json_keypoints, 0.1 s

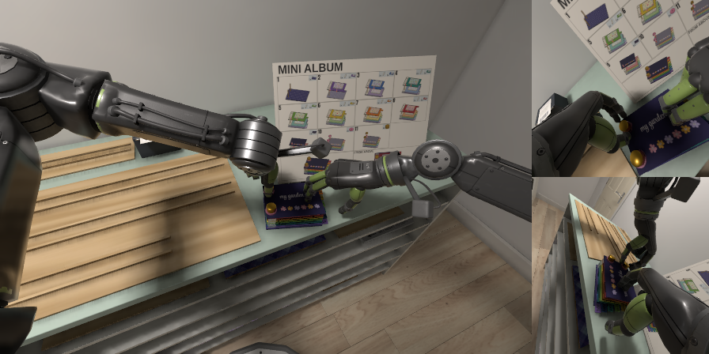R 439 -97 849, 7 26 -96, 18 95 27, 67, tips 15 6 124, 23 88 125, 6 88 125, -10 40 66, -21 39 59. L 462 39 867, -1 -5 -100, -99 -15 2, 26, tips 15 -26 124, 24 -67 125, 6 -67 125, -10 -40 66, -22 -39 59. Base. Head 6 46. Camera 99 7 1269, 70 7 -72, 10 -100 0
{"right": {"points": [430.9, -128.2, 965.1, 431.6, -138.5, 837.9, 447.2, -56.1, 861.1], "thumb": [15.2, 5.8, 124.4], "index": [23.3, 87.8, 124.9], "middle": [6.4, 87.8, 125.1], "ring": [-9.7, 40.1, 65.7], "little": [-21.1, 38.8, 59.5]}, "left": {"points": [463.1, 45.1, 986.4, 439.4, 35.0, 866.9, 484.7, 42.1, 866.2], "thumb": [14.9, -26.2, 124.1], "index": [23.8, -67.2, 125.1], "middle": [5.9, -67.0, 125.3], "ring": [-9.8, -40.2, 66.0], "little": [-21.6, -39.3, 59.4]}, "base": [0.0, 0.0, 0.000], "head": [0.100, 0.799]}

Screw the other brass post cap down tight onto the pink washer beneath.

{"right": {"points": [431.8, -125.2, 948.0, 429.8, -135.2, 823.1, 443.0, -65.7, 838.3], "thumb": [15.2, 5.8, 124.5], "index": [23.3, 87.9, 124.9], "middle": [5.7, 78.0, 127.1], "ring": [-9.8, 40.3, 65.5], "little": [-20.8, 38.8, 59.5]}, "left": {"points": [461.8, 43.7, 985.0, 443.8, 25.1, 865.6, 481.2, 51.1, 864.6], "thumb": [14.2, -25.9, 124.2], "index": [23.8, -67.1, 125.1], "middle": [5.8, -67.1, 125.3], "ring": [-9.8, -40.2, 65.9], "little": [-21.4, -39.1, 58.7]}, "base": [0.0, -0.1, 0.000]}
